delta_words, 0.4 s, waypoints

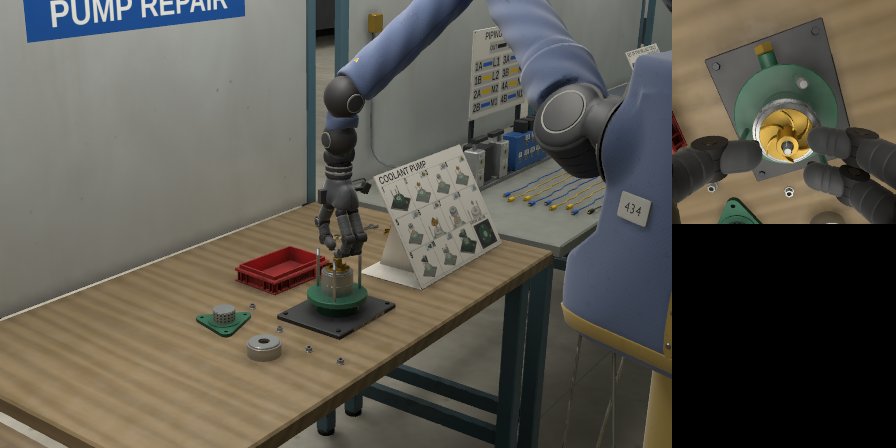R 9 733 1961, -1 100 -1, 51 0 -86, 32, tips 0 -28 159, 15 26 160, -15 26 160. Base. Camera 883, 0 32 95, 100 -1 0

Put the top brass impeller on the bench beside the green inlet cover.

R down 21 near 1 tipaway 0 open 1t500500500i500500501m500500501 B500500500
